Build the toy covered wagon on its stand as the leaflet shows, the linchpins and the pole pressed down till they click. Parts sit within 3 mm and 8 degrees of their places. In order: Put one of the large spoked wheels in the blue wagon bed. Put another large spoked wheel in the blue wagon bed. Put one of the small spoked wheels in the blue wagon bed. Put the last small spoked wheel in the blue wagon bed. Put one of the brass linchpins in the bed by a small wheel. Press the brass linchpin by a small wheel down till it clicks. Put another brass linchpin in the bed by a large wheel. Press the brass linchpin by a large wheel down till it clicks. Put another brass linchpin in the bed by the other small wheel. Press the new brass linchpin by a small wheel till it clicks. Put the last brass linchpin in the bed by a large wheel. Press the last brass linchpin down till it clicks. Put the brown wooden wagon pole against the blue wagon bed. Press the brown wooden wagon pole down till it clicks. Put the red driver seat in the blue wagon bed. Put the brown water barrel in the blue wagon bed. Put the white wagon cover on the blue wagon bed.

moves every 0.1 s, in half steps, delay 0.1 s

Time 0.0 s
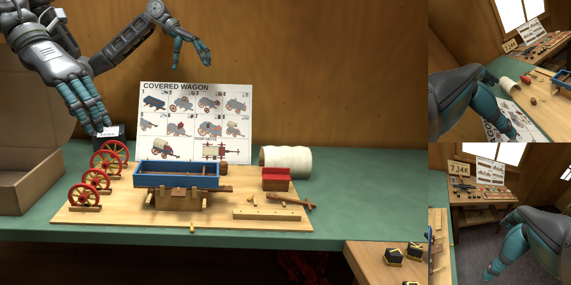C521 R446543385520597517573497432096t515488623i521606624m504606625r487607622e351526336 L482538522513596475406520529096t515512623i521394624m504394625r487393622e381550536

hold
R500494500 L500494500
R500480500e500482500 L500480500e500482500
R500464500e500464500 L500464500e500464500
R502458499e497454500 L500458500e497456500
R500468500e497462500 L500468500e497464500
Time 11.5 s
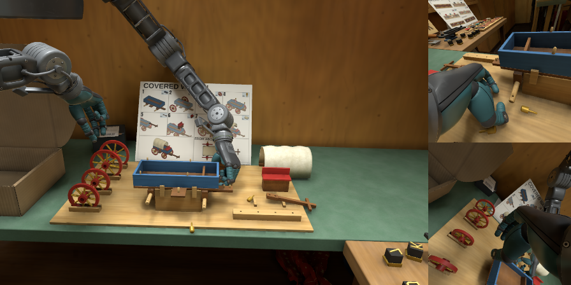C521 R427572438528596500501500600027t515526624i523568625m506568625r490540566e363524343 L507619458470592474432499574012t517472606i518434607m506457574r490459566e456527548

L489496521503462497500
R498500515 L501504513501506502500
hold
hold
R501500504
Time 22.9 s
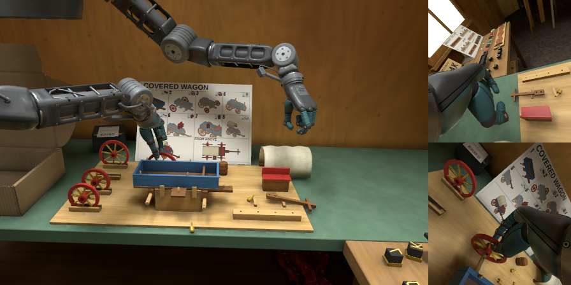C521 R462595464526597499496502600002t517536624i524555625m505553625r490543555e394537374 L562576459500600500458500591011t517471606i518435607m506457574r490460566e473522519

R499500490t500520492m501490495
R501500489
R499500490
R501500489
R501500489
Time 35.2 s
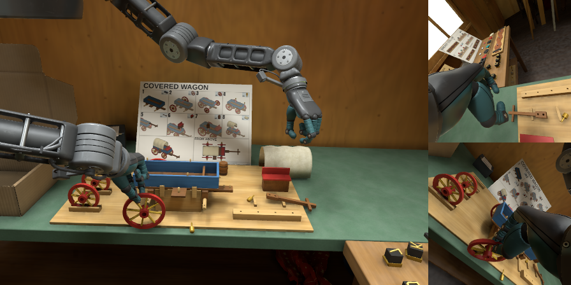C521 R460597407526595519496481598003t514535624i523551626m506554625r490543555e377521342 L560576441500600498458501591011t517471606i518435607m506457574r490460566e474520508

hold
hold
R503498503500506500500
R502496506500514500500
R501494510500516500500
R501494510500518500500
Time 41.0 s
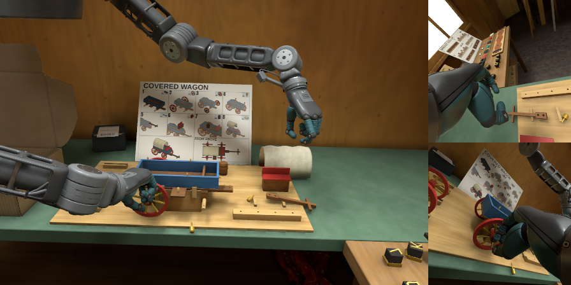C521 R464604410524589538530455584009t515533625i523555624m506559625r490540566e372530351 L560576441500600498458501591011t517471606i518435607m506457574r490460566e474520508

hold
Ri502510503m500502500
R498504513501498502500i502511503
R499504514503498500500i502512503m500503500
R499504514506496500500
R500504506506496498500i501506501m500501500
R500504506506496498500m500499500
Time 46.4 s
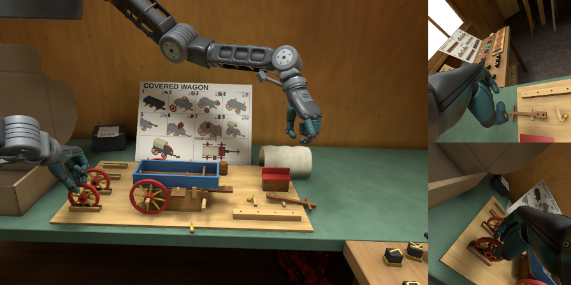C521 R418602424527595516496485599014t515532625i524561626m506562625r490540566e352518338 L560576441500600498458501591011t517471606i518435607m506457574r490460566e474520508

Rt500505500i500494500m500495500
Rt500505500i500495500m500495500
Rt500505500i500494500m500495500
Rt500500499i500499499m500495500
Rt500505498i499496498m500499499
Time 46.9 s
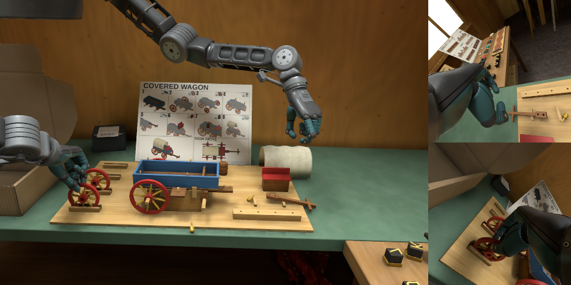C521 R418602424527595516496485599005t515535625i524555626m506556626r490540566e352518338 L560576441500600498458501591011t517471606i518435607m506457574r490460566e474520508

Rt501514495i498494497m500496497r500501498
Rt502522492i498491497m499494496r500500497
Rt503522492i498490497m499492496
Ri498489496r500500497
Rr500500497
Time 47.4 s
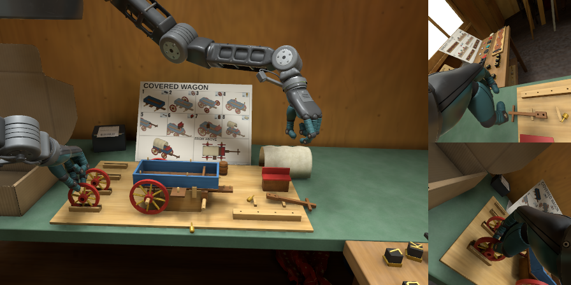C521 R418602424527595516497485599003t515538624i524555626m506556625r490540563e352518338 L560576441500600498458501591011t517471606i518435607m506457574r490460566e474520508

Rm500491496
Rr500500497
hold
R500496500
R500482500r500501497
R503466495
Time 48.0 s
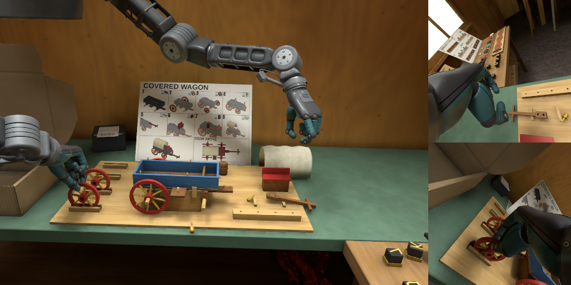C521 R418600424527595516497485599003t515538624i524555626m507556625r490541558e352517338 L560576441500600498458501591011t517471606i518435607m506457574r490460566e474520508

R520456480
R538454461r500501499
R557456444
R568458435501502502500
R579464436
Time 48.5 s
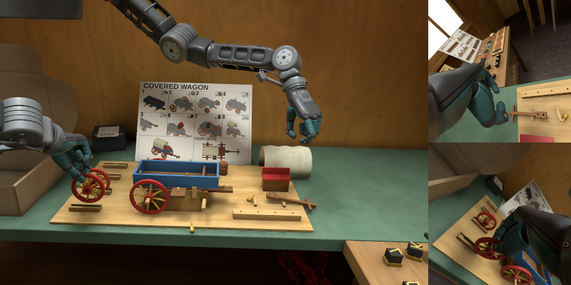C521 R428589414527595516497484599003t515538624i524555626m507556625r490542556e354511333 L560576441500600498458501591011t517471606i518435607m506457574r490460566e474520508

R589472443
R598484457
R603494466
R607498470497502500500e574520518
R608500474
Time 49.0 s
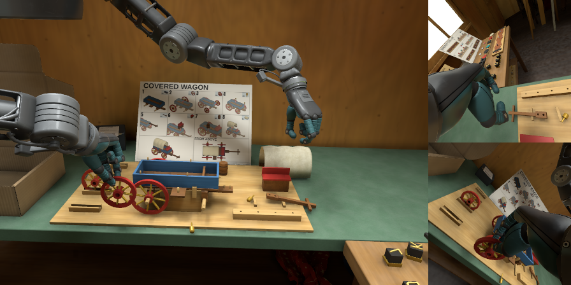C521 R453585403526595516497484599003t515538624i524555626m507556625r490542556e368514335 L560576441500600498458501591011t517471606i518435607m506457574r490460566e474520508

R608504477
R607508486
R606512500
R604518512
R601524524
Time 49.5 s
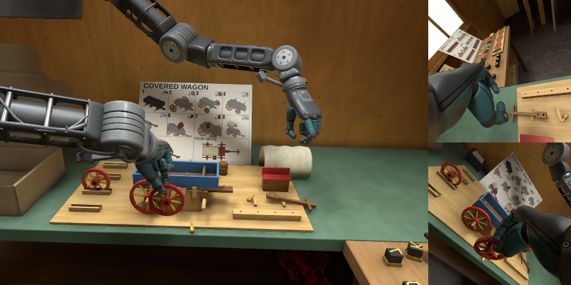C521 R481587401526595516498484599003t515538624i524555626m507556625r490542556e390520346 L560576441500600498458501591011t517471606i518435607m506457574r490460566e474520508

R593530527
R565540525500502500500e568506560
R534550518503502500500
R509552508
R498544507503500500500
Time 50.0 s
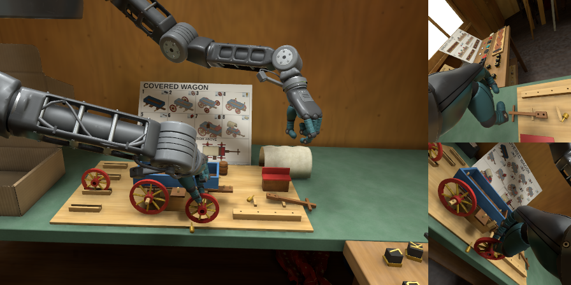C521 R496598406526595518498482598003t515538624i524555626m507556625r490542556e406523361 L560576441500600498458501591011t517471606i518435607m506457574r490460566e474520508

R498524504
hold
hold
hold
R501500504502504499500
R502498509502508499500
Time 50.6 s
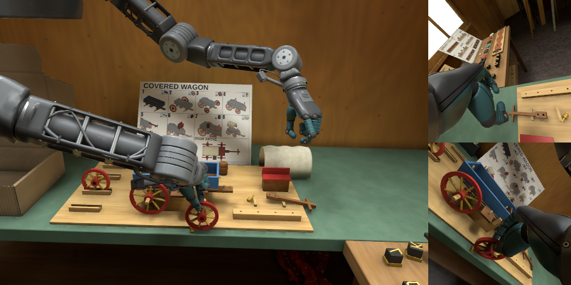C521 R496601407527595519499481598003t515538624i524555626m507556625r490542556e406524363 L560576441500600498458501591011t517471606i518435607m506457574r490460566e474520508

R501496510502508499500
R501496507499508498500
R501496504
R500498503500502500500
hold
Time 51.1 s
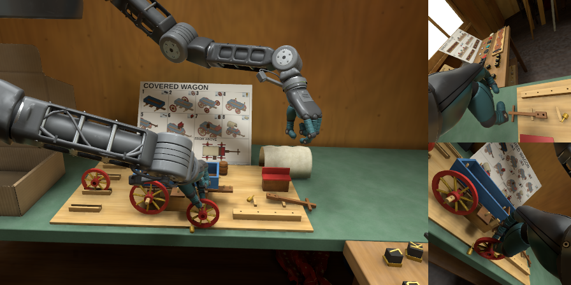C521 R496600409528594517504481598003t515538624i524555626m507556625r490542556e404525362 L560576441500600498458501591011t517471606i518435607m506457574r490460566e474520508

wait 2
R500500503
R502500506
R502500509t504520493m498491495r500501500
R502500509
R501500510
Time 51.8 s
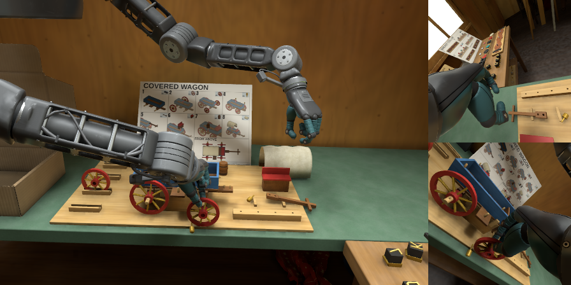C521 R496600410528594517504481598003t515538624i524555626m506556625r490543556e404525363 L560576441500600498458501591011t517471606i518435607m506457574r490460566e474520508

R499500511
R499500511
R501500510
R502500511
R501498513
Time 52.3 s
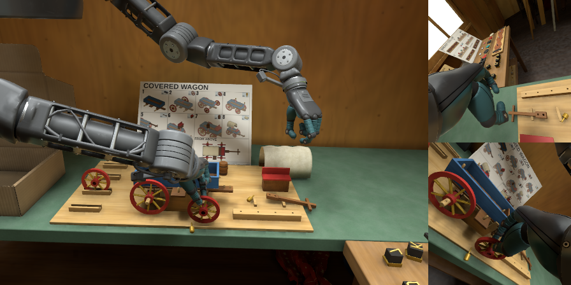C521 R496600413528594517504481598003t515537625i524555626m505555624r490543556e405525364 L560576441500600498458501591011t517471606i518435607m506457574r490460566e474520508

R499500511
R499500511
R499500511
R501500510
R501500507
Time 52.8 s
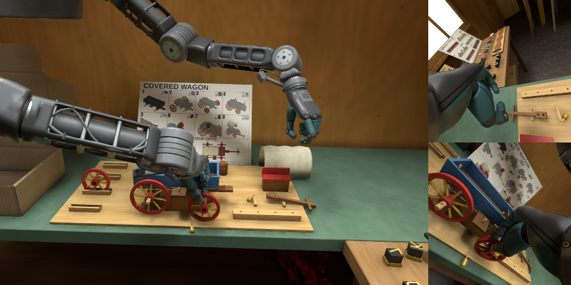C521 R496600415528594517505481598003t515537625i524555626m505556624r490543556e405526364 L560576441500600498458501591011t517471606i518435607m506457574r490460566e474520508

hold
hold
hold
Rt503520492i497489496
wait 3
Rt501511497i499494498m500496499
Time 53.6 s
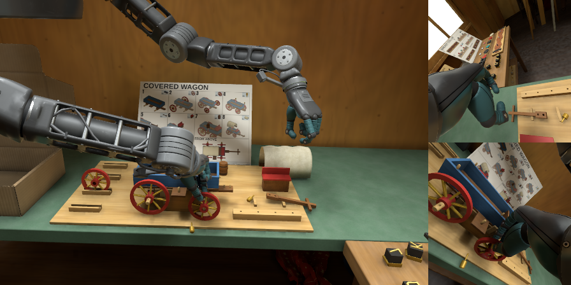C521 R497600416528594517504481598003t515537625i524555626m505556624r490543556e405526364 L560576441500600498458501591011t517471606i518435607m506457574r490460566e474520508

Rt501500500i501500500m500499500
Rt500498500i500502500m500502500
Rt500496500i500504500m500504500
Ri500505500m500505500
R500500503t500497500i500504500m500504500
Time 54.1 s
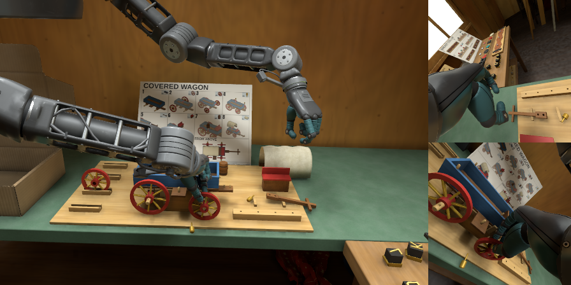C521 R497600416528594517504481598010t515533625i524558626m505558625r490543556e405526364 L560576441500600498458501591011t517471606i518435607m506457574r490460566e474520508

Rm500504500
hold
Rm500505501
hold
R500490503m499506501
R498470501503502500500
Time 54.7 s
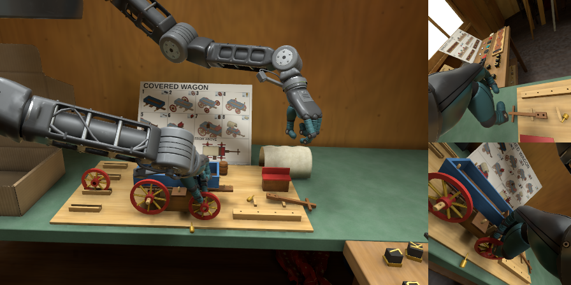C521 R497600416528594517505481598013t515532625i524561626m505559624r490543556e405526364 L560576441500600498458501591011t517471606i518435607m506457574r490460566e474520508

R499464493507508499500
R501476480516516500500i500501500m500501501r500500501e476502479
R499494472524522500500m501497501r500498505e468512485
R499500472527526498500t500501499m502496500r500497506
R499508469529528496500r500498507
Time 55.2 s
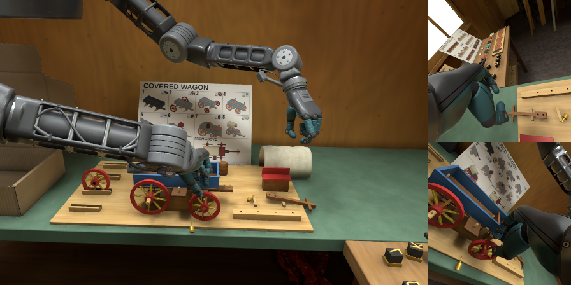C521 R497594412531591526516468593015t515532625i524561626m505563626r490542559e398528360 L560576441500600498458501591011t517471606i518435607m506457574r490460566e474521508

R499518472529528493500t500501500i500499500r500499505
R499536474526526493500
R497556481523522493500r500500502
R498558494516516494500
R499544511
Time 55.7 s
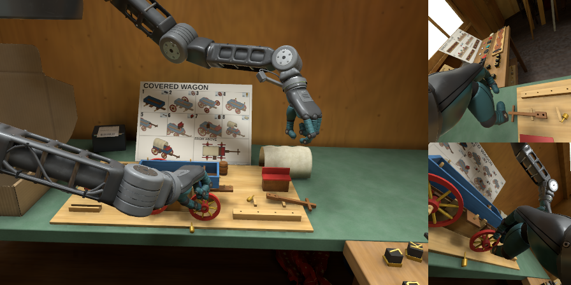C521 R497602406543582538533446577013t515533625i524560626m506560625r490540565e392535368 L560576441500600498458501591011t517471606i518435607m506457574r490460566e474520508

R502522520
R503508521
R500502521
R500500521
R500500518
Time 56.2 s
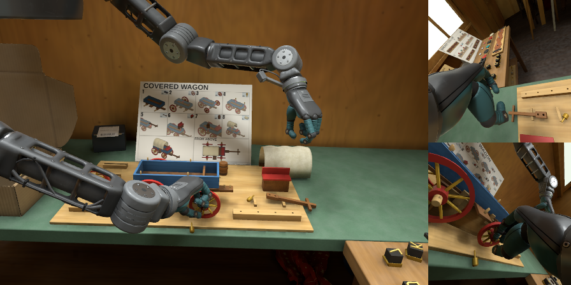C521 R497607411545581538534445576012t515533625i524560626m506560625r490540566e393537372 L560576441500600498458501591011t517471606i518435607m506457574r490460566e474520508

hold
R500500503i500502500
hold
Ri500503500
R499496490i500503500
R499490472
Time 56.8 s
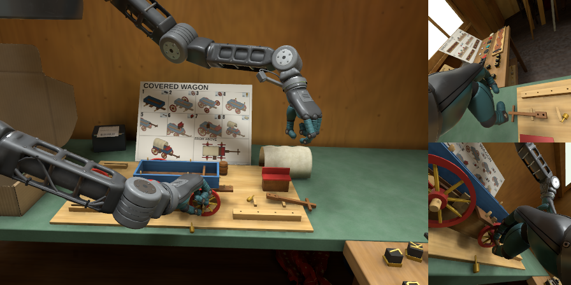C521 R497606412545581538534445576012t515533625i524560625m506560625r490540566e393537372 L560576441500600498458501591011t517471606i518435607m506457574r490460566e474520508

R501468465t500489499i500512500m500512500e488486465
R500434476497500503500t500477499i500523500m500523500
R500410503491500505500t500466499i500532500m500534500
R497402530484498509500t500473500i500525500
R492412552479496513500
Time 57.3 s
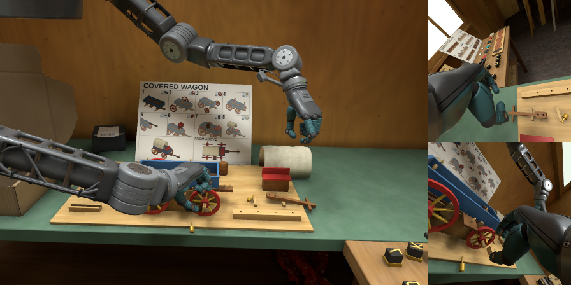C521 R497592408542584534536450579066t515507625i524588626m506587626r490540566e388531358 L560576441500600498458501591011t517471606i518435607m506457574r490460566e474520508

R492428563475494517500e536438441
R488452569473494518500e556438461
R488476572470494518500
R485492571470494518500
R487496570472494517500
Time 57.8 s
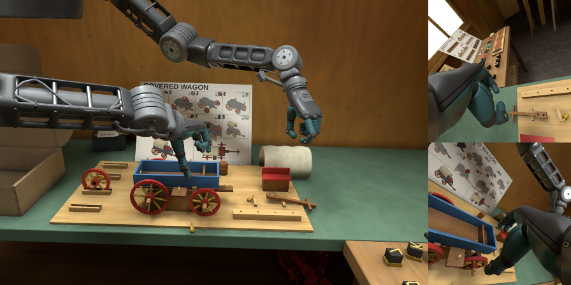C521 R493580425527595513537477590084t515497624i524596625m506596625r490540566e401518351 L560576441500600498458501591011t517471606i518435607m506457574r490460566e474520508

R490498559475496514500
R493498543481498512500
R497498527487498506500
hold
R500500503498500501500
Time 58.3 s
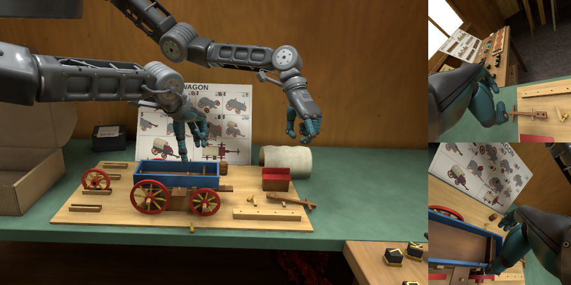C521 R490580436517598496535497594084t515497624i524596625m506596625r490540566e409517357 L560576441500600498458501591011t517471606i518435607m506457574r490460566e474520508

hold
hold
B500500505
B500500518
B500500536
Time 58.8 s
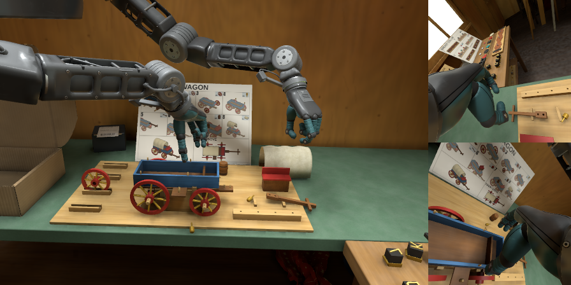C521 R490580437517599496534498594084t515497624i524596625m506596625r490540566e411517357 L560576443500600498457501590011t517471606i518435607m506457574r490460566e473520510

B500500552
B500500561
B500500562
B500500554
B500500539
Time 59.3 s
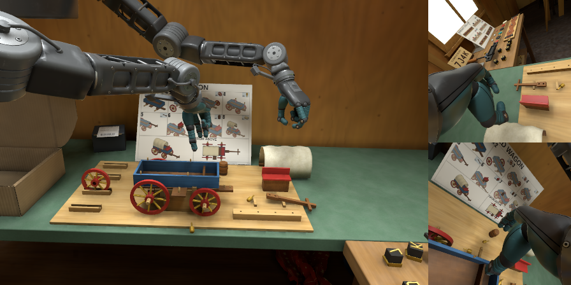C521 R493580459517599500516498599084t515497624i524596625m506596625r490540566e432517366 L561576479500600498441501580011t517471606i518435607m506457574r490460566e462520528

B500500519
hold
hold
hold
hold
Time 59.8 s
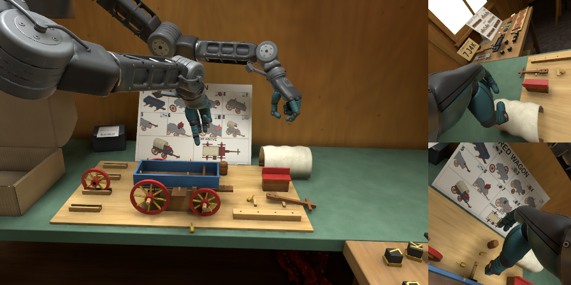C521 R493580465517599500511498599084t515497624i524596625m506596625r490540566e435517368 L559576487500600498437501577011t517471606i518435607m506457574r490460566e460520531

hold
R502516506500498503500
R503536513499498508500
R504558523498496513500
R505572527498496515500
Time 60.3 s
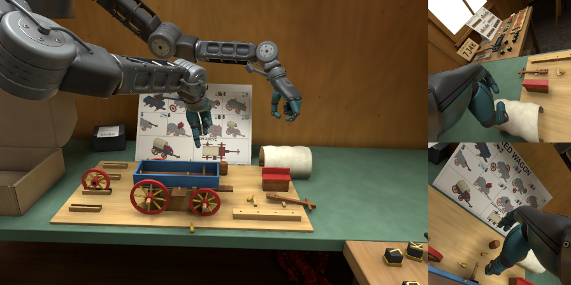C521 R494584466513599501510498600084t515497624i524596625m506596625r490540566e436518373 L559576488500600498437501577011t517471606i518435607m506457574r490460566e460520531

R504580523499496514500
R502580511499496511500
R502574499
R499566490
R499554487500500500500
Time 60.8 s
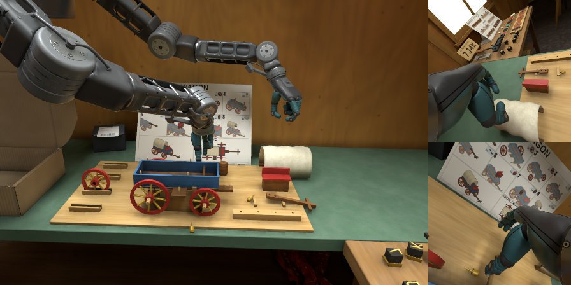C521 R494604470503600500506500600084t515497624i524596625m506596625r490540566e435524387 L560576488500600498437501577011t517471606i518435607m506457574r490460566e460520531

R501542489
R500522494
hold
hold
hold
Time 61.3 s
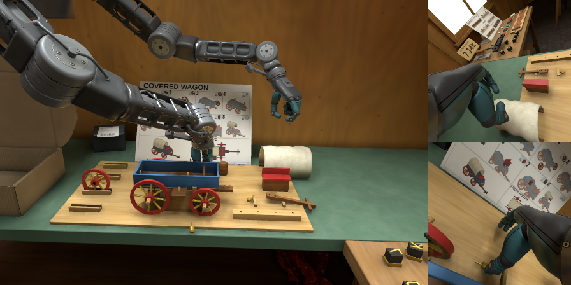C521 R494612468503600500507499600084t515497624i524596625m506596625r490540566e434526390 L559576488500600498437501577011t517471606i518435607m506457574r490460566e460520531

hold
hold
R502500499
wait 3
R500502497
R500506494
R499512490
R499516490
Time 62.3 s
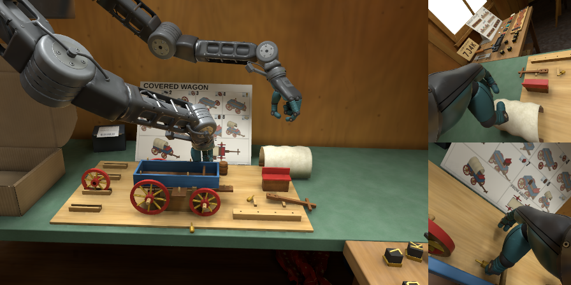C521 R494612467504600500507500600084t515497624i524596625m506596625r490540566e434526390 L559576488500600498437501577011t517471606i518435607m506457574r490460566e460520531

R498518491
R499516496
R499514498
R500510500
R500506500
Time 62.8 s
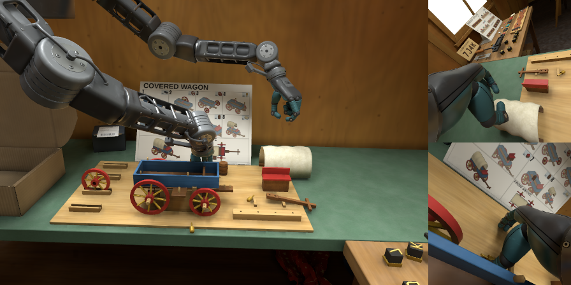C521 R494616466503600500507499600084t515497624i524596625m506596625r490540566e433527391 L559576488500600498437501577011t517471606i518435607m506457574r490460566e460520531

hold
hold
Rt500501500m500499500
Rt500505501i500498501m500497501
Rt500503500i500497500m500498500
Rt500504500i500498500m500498500
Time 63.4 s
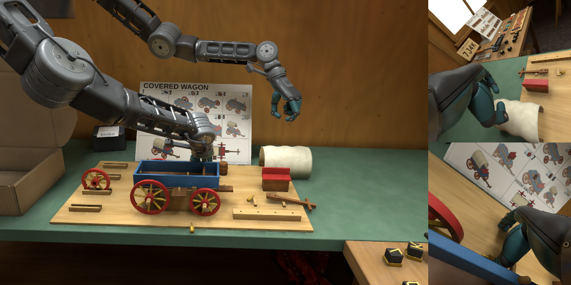C521 R494617466503600500507499600079t515500625i524595626m506594626r490540566e433527392 L559576488500600498437501577011t517471606i518435607m506457574r490460566e460520531

Rt500507501i500497500m500497500r500500498
Rt500501500i500501500m500499500r500500501
Rt500501500i500497500m500498500r500500501
Rt500501500i500499500r500500501
Rt500500499i500498500
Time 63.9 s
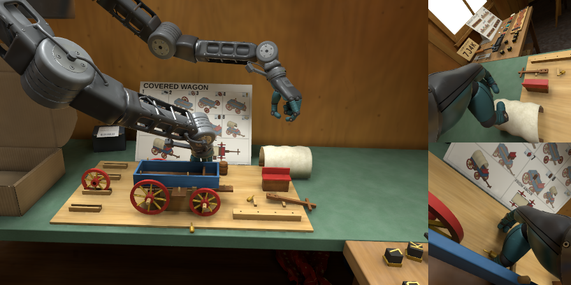C521 R494617466504600500507499600073t515503625i524592626m506592625r490540566e433527392 L559576488500600498437501577011t517471606i518435607m506457574r490460566e460520531

Rt500502500m500498500
Rt500497500i500501500m500499500
Rt500499500i500499500
Rt500502500i500497500m500498500
Rt500503500
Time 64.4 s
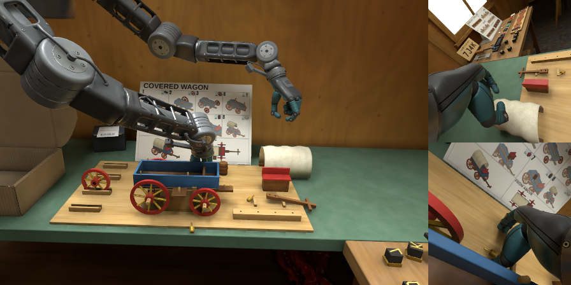C521 R494617466503600500507499600072t515503625i524591626m506590625r490540566e433527392 L559576488500600498437501577011t517471606i518435607m506457574r490460566e460520531

R498500501t500499500i500501500m500499500
Rt500504500i500499500m500497500r500500499
Rt500501500m500499500r500500501
Rt500503500m500498500r500500499
Rt500502500i500497500m500498500r500500501
Rt500499500i500501500m500499500
Rt500504500i500498500m500497500r500500499
R501500502t500499500i500501500m500499500r500500499
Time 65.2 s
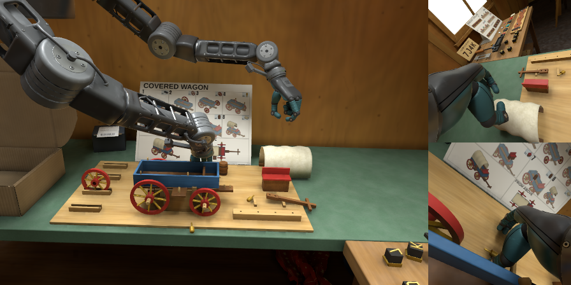C521 R494617466503600500507499600065t515507625i524588626m506586625r490540566e433527392 L559576488500600498437501577011t517471606i518435607m506457574r490460566e460520531

Rt500504500i500498500m500497500
Rt501509500i500495500m500495500r500500497
Rt501511499i500494500m500494499
Rt500510499i500494500m500496499r500500497
Rt499493500i500502500m500504500r500500503
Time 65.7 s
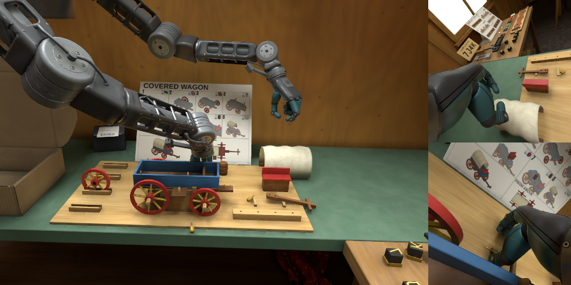C521 R494617466503600500507499600048t516518624i524582626m506579625r490540562e433527392 L559576488500600498437501577011t517471606i518435607m506457574r490460566e460520531

hold
hold
hold
Rt501500500
Rt501505500i500498500m500498500r500500499
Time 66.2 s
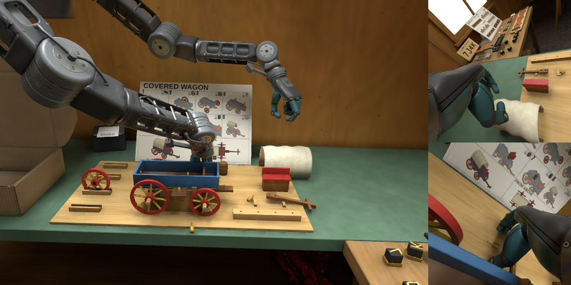C521 R494617466503600500507499600061t515509625i524585626m506585625r490540566e433527392 L559576488500600498437501577011t517471606i518435607m506457574r490460566e460520531

Rt500503500i500497500r500500501
Rt500503500i500499500r500500499
Rt500503500i500497500m500496500r500500501
Rt500502500i500499500m500499500
R498500501t500506499i500497499m500497499r500500499
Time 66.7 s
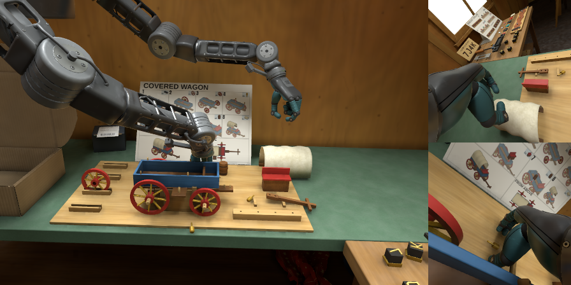C521 R494617466503600500507499600053t515513625i524582626m506581625r490540566e433527392 L559576488500600498437501577011t517471606i518435607m506457574r490460566e460520531

Rt500501500i500500499m500499500r500499500
Rt500505500i500497500m500496500r500500499
Rt500501500i500496500r500500501
Rt500503499i500498500m500499500r500501500
Rt500502500i500496500m500496500r500500501
